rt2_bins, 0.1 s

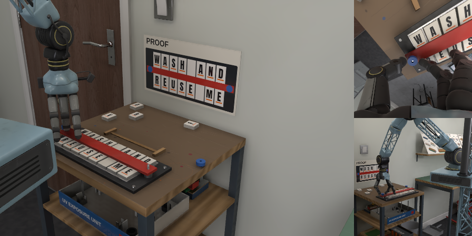R 600 225 62, 1 -1 -100, -75 -66 0, 30, tips 0 -28 176, 30 98 174, 0 25 177, -30 97 174. Base. Camera -215 -483 524, 85 34 -40, 38 -92 2

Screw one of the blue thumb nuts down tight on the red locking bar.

0 128 128 128 128 129 168 198 128 128 128 128 134 124 128 128 128 128 134 124 128 128 128
